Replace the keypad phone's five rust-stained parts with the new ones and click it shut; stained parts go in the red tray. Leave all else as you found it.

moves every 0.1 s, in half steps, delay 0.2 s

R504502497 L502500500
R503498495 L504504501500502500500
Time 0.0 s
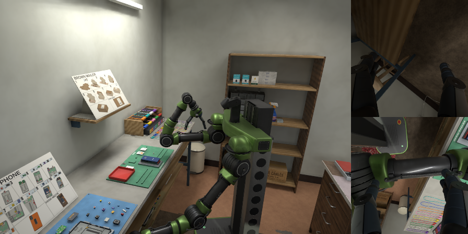C519 R536650636500600500400500492126t500425646i512574647m488574647e485672631 L440799459456588480589545503126t500575645i512426647m488426647e529734502

R501496494502498498500 L509506503500504500500
R500486490501492492500 L522514509498512498500
R498476484502486486500 L535524519496522499500
R492462475502478477500 L559538529493534495500
R489450467506472471500 L583548540491546493500
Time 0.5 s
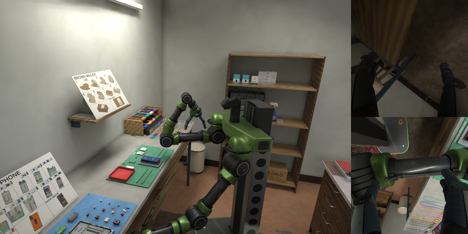C519 R536649636501600500400501491126t500425646i512574647m488574647e485672630 L441800460456588481589545501126t500575645i512426647m488426647e531736503

R483440458509466464500 L607552550488556490500
R480432451510460460500 L628550557486564486500
R475428443512458458500 L645542558485566482500
R474426437513456455500 L655532557485564480500
R471426432515456457500 L660520554484562478500
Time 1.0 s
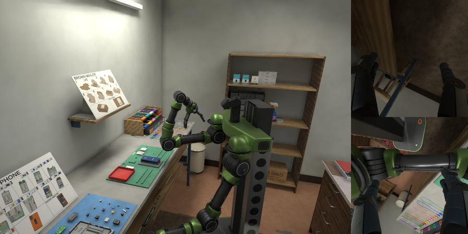C519 R533638629525597507408526469126t500425646i512574647m488574647e487672615 L460809470457590490586538465126t500575645i512426647m488426647e548748511

R472428425517456457500 L664508551486560476500
R473434421520456458500 L659498546486556474500
R475440421520458462500 L652488539486550474500
R478450426519464467500 L635484531488542478500
R484458436516470473500 L613482523491534479500
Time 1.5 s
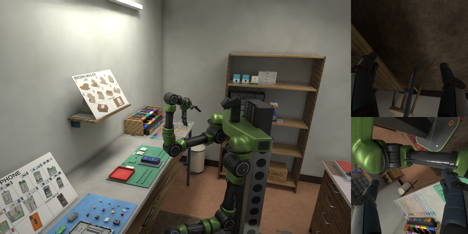C519 R527623616547583529434555450126t500425646i512574647m488574647e495671593 L492812481469595497567520429126t500575645i512426647m488426647e578758523

R488470449511478480500 L583486515494526485500
R493482467508486487500 L554490510494516489500
R497490480505492493500 L529496506497510494500
hold
hold
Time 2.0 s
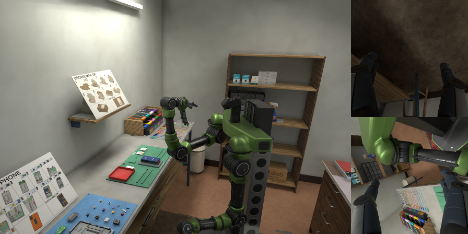C519 R524615605553571546453570445126t500425646i512574647m488574647e503671580 L511809485479598496553508415126t500575645i512426647m488426647e596758529

L504502499
hold
hold
R504502497
hold
R505502495
R507504495 L502504498
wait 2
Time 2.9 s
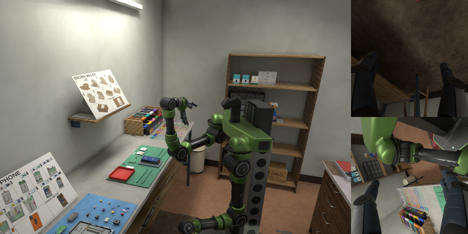C519 R524615605553571547454570445126t500425646i512574647m488574647e504671579 L512809485480598496552507415126t500575645i512426647m488426647e597758530

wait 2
R504500497
R504494497e490492514 L502494500e491494495
R504484497e490482514 L502484500e491484495
R504472497e490470514 L502472498e491470495
R504460497e490460514 L502462498e491458495
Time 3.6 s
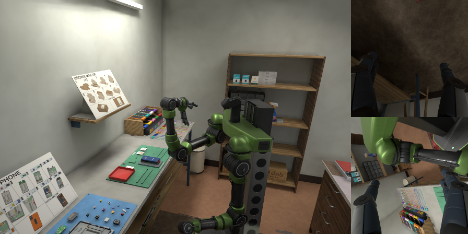C519 R525615605553571547454570445126t500425646i512574647m488574647e504671579 L513809485480598496552507415126t500575645i512426647m488426647e597758530

R504450497e488448514 L502452498e491450495
R501440496e488438514 L502440500e491446495
R501432496e488432514 L502434500e491446495
R504436497e488436514 L502436500e491446495
R504442497e488440514 L502442498e489446496
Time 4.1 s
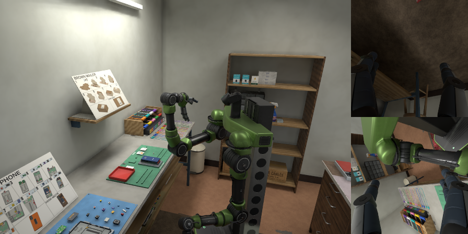C519 R524606605553571547454570445126t500425646i512574647m488574647e504663579 L513800485480598496552507415126t500575645i512426647m488426647e597749530

R504446497e488446516 L502446498e489446496
R504448497e488448516 L502450498e489446496
R504446497e488446516 L502448500e491446495
R504448497e488448516 L502450500e491446495
R504446497e488446516 L502446500e491446495
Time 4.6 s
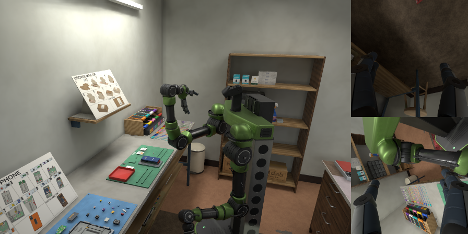C519 R524594605553571547454570445126t500425646i512574647m488574647e504650578 L513787485480598496552507415126t500575645i512426647m488426647e597738530

R504448497e488446516 L502448498e489446496
R503448495e488448516 L502450498e489446496
R503446495e488446516 L502448498e489446496
R503448495e488446516 L502448498e489446496
R504446497e488444516 L502446498e489446496
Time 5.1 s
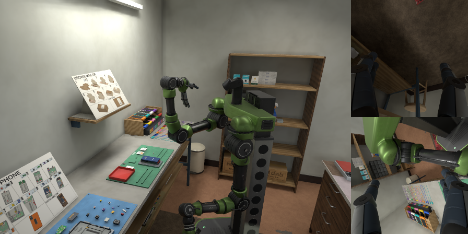C519 R525584605553571547454570445126t500425646i512574647m488574647e504639578 L513778485480598496552507415126t500575645i512426647m488426647e597727530

R504448497e488448516 L502448500e489446496
R504448497e488446516 L502448500e489446496
R504448497e488446516 L502448500e489446496
R504448497e488446516 L502450498e489446496
R504446497e486446516 L502448498e489446496
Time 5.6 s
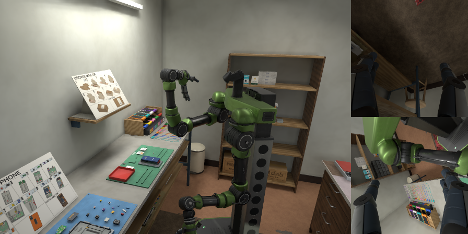C519 R524572605553571547454570445126t500425646i512574647m488574647e505628578 L513766485480598496552507415126t500575645i512426647m488426647e597716530

R504446497e486446516 L502448498e489446494
R504446497e486444516 L502446498e489446494
R504446497e486444516 L502446498e489446494
R503448495e486446516 L502448498e489446494
R503452495e488452516 L502454498e489446496
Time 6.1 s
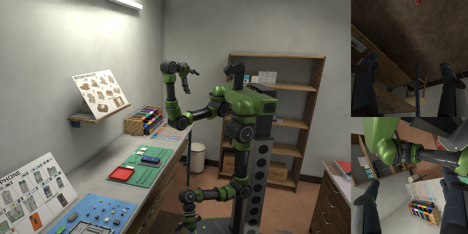C519 R524561605553571547454570445126t500425646i512574647m488574647e505617578 L513755485480598496552507415126t500575645i512426647m488426647e597705530

R503462495e489460518 L502462500e489448496
R504472497 L502474500e489462496
Le489478496
L502494498
hold
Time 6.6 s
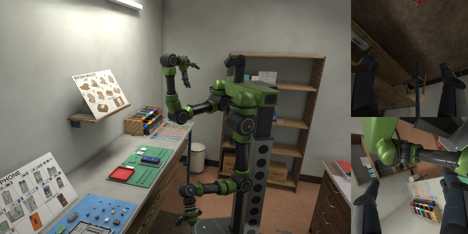C519 R524551605553571547454570445126t500425646i512574647m488574647e505608578 L513745485480598496552507415126t500575645i512426647m488426647e598694530

hold
hold
hold
R503496495 L502498498
R503488495e486486516 L502490498e489488494
R504476497e486476516 L502478498e489476494
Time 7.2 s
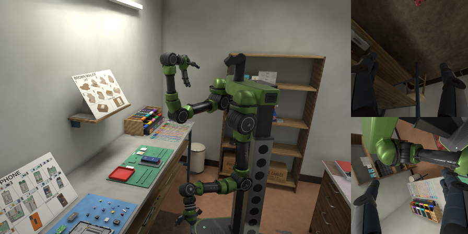C519 R524551605553571547454570445126t500425646i512574647m488574647e505607578 L512744485480598496552507415126t500575645i512426647m488426647e598693530

R504466497e487464518 L502466498e489464494
R504456497e487454518 L502456500e489456494
R504444497e486444516 L502444500e489450494
R504434497e486432516 L502434500e487446494
R504436497e486436516 L504438497e487446494
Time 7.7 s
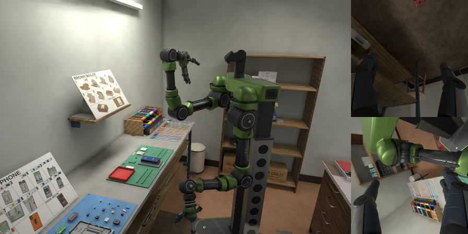C519 R524544605553571547454570445126t500425646i512574647m488574647e505602578 L512738485480598496552507415126t500575645i512426647m488426647e598688530

R505442495e486440516 L504442497e487446494
R503446495e486446516 L504448497e487446494
R503446495e487444518 L502446498e487446494
R504444497e487444518 L502446498e487446494
R504446497e487446518 L502448498e487446494
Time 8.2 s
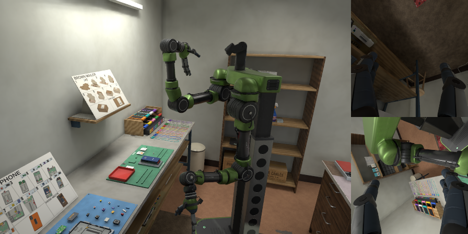C519 R524532605553571547454570445126t500425646i512574647m488574647e505590578 L513726485480598496552507415126t500575645i512426647m488426647e598677530

R506444497e487444518 L502446498e487446494
R505446495e487446518 L502448498e487446494
R503444495e487444518 L504446497e487446494
R503446495e487446518 L504446497e487446494
R504448497e487448518 L504448497e487446494
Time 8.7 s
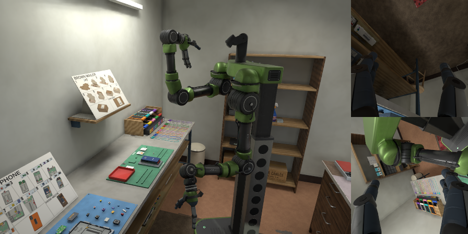C519 R524520605553571547454570445126t500425646i512574647m488574647e505578578 L512714485480598496552507415126t500575645i512426647m488426647e598666530

R504448497e487446518 L502448498e487446494
R504446497e487444518 L502446498e487446494
R503448495e487446518 L502448498e487446494
R505448495e487446518 L502448498e487446494
R505448495e487446518 L504448497e487446494
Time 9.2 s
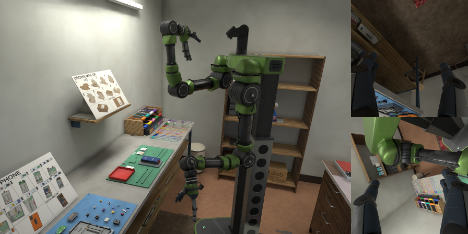C519 R524509605553571547454570445126t500425646i512574647m488574647e505567578 L512703485480598496552507415126t500575645i512426647m488426647e598655530

R506444497e485444519 L504446497e487446494
R504444497e485444519 L504446497e487446494
R504446497e485444521 L502448498e487446494
R503446495e485444521 L502446498e487446492
R503446495e485444519 L502446498e487446492
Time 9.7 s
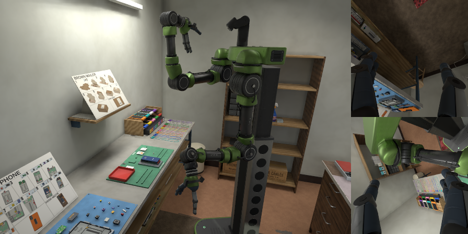C519 R524498605553571547454570445126t500425646i512574647m488574647e505556578 L512692485480598496552507415126t500575645i512426647m488426647e598644530

R505450495e485448519 L502450498e487446494
R505456495e485456521 L504458497e487446494
R506468497e485466521 L504470497e487456494
R504480497 L504480497e487470494
hold
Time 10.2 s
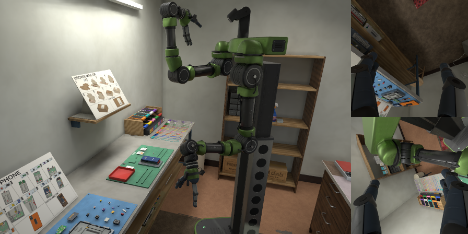C519 R524488605553571547454570445126t500425646i512574647m488574647e505545578 L512682485480598496552507415126t500575645i512426647m488426647e598633530

R503496495 L502496498
hold
hold
B501498498
B506492494
B512483487
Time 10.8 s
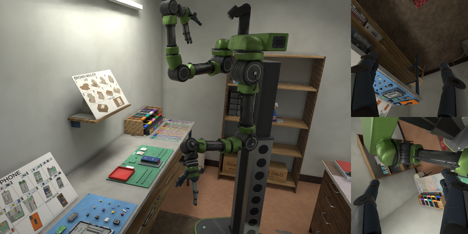C519 R524486605553571547454570445126t500425646i512574647m488574647e505543578 L512680485480598496552507415126t500575645i512426647m488426647e598629530

B518473480
B523464473
B528457468
B531452464
B534448461
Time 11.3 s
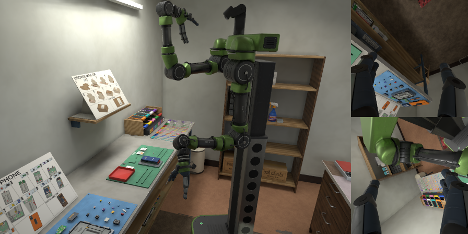C519 R518486618556571544451570448126t500425646i512574647m488574647e496543595 L499680500480598498547508412126t500575645i512426647m488426647e587629541

B535446459
B535444458
B534445458
B533447460
B531452463
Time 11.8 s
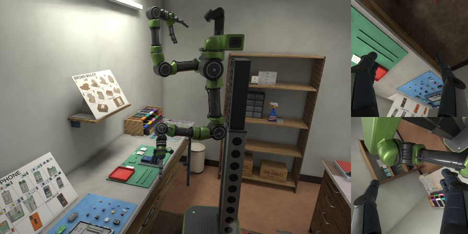C519 R505486659562571535444570456126t500425646i512574647m488574647e480543638 L468680545479598500533507406126t500575645i512426647m488426647e564628572

B528457467
B524464472
B519472479
B513481485
B506490491
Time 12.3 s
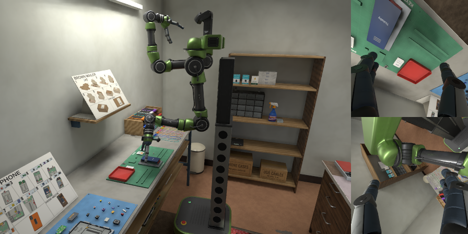C519 R497486697566571526439570464126t500425646i512574647m488574647e471543678 L447680588480598503520507402126t500575645i512426647m488426647e545628602

hold
hold
hold
hold
hold
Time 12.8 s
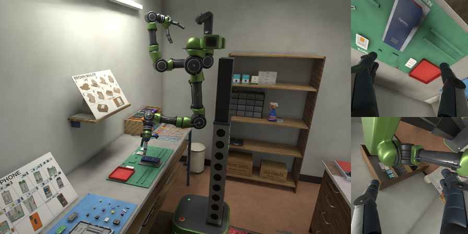C519 R498486704566571524438570466126t500425646i512574647m488574647e470542686 L444680598480598503517507402126t500575645i512426647m488426647e540629609

hold
hold
hold
hold
hold
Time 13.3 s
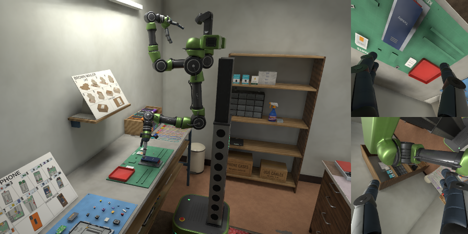C519 R498486706566571524438570465126t500425646i512574647m488574647e470542687 L443680598480598503517507402126t500575645i512426647m488426647e540629608

hold
hold
hold
L504502501500502500500
L507502505500506498500
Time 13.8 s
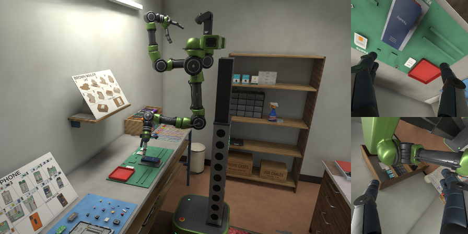C519 R498486704566571524438570466126t500425646i512574647m488574647e470542687 L443680597480598504517507402126t500575645i512426647m488426647e540629608

L512504512499514494500
L520506521496524490500
L529508530494534487500
L536512537493542483500
L541518540493546481500
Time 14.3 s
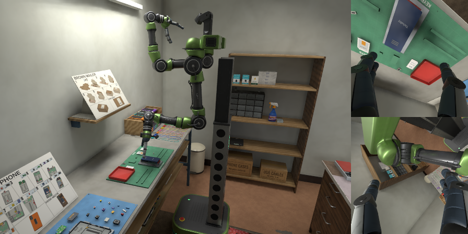C519 R498486704566571524438570466126t500425646i512574647m488574647e470542687 L445680600483598504511506401126t500575645i512426647m488426647e541628608

L540526538491548481500
L537538529493542483500
L529546520494536487500
L522542511496524490500
L511532504
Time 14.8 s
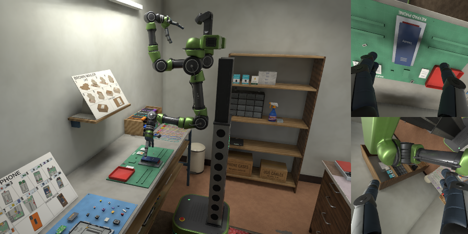C519 R498486705566571524438570466126t500425646i512574647m488574647e470542687 L452684608496600501481500402126t500575645i512426647m488426647e545628605

L506520501
R503502495
hold
hold
L501502496
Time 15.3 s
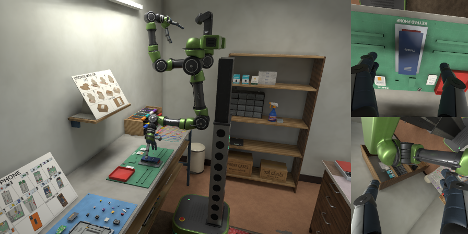C519 R498486704566571524438570466126t500425646i512574647m488574647e470542687 L455690609500600500471500404126t500575645i512426647m488426647e546628604

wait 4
L501502496
hold
hold
L501506496t500491500i500509500m500509500
L501510496t500488500i500512500m500512500
L502518498t500489500i500511500m500511500
L500526500t500489500i500511500m500511500
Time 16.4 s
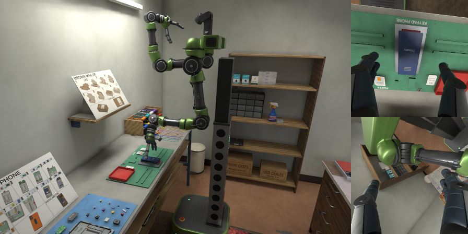C519 R498486704566571524438570466126t500425646i512574647m488574647e470542687 L455690609500600500471500404121t500570646i512431647m488431647e546628605

L500532500t500489500i500511500m500511500
L500534500t500489500i500511500m500511500
L500534498t500489500i500511500m500511500
L500534498t500497500i500502500m500502500
L500532498t500483499i500513500m500513500
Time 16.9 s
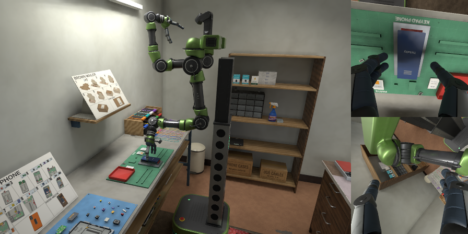C519 R498486704566571524438570466126t500425646i512574647m488574647e470542687 L454695610500600500471500404087t500553646i512449647m488449647e545628605

L502528498t500496500i500504500m500504500
L502520498t500496500i500503500m500503500
Lt500504500
hold
hold
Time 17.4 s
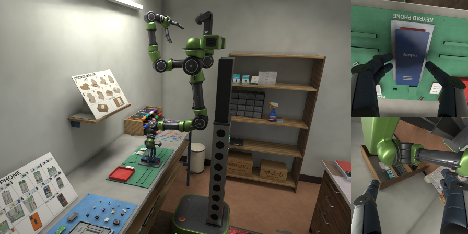C519 R498486704566571524438570466126t500425646i512574647m488574647e470542687 L454700610500600500471500404069t500543646i512457647m488457647e544628605

Lt500496500i500504500m500504500
Li500505500m500505500
Lt500495500
Lt500495500i500505500m500505500
Lt500495500i500505500m500505500
Lt500495500i500505500m500505500
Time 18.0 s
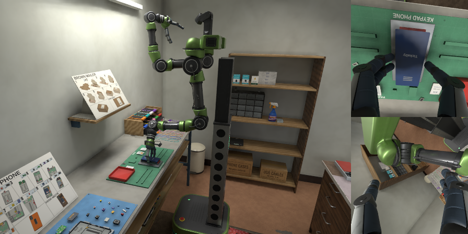C519 R498486704566571524438570466126t500425646i512574647m488574647e470542687 L454701610500600500471500404062t500540646i512461647m488461647e544628605

Lt500495500i500505500m500505500
Lt500493499i500506499m500506499
L501504496t500477494i500518496m500518496
Lt500464485i500529491m500529491
Lt500460483i500532490m500532490
L502500498t500461483i500534489m500534489
hold
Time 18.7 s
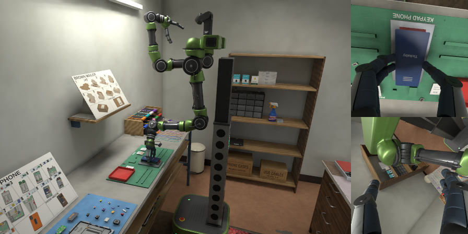C519 R498486704566571524438570466126t500425646i512574647m488574647e470542687 L454701610500600500471500404052t500534645i512465647m488465647e544628605

L502496498
L502494498
L502490498
L502484498
L502480498
L504478497
L504490497
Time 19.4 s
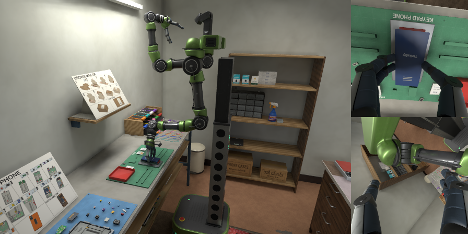C519 R498486704566571524438570466126t500425646i512574647m488574647e470542687 L454700610500600500471500404051t500533645i512465647m488465647e544628605

hold
hold
hold
hold
hold
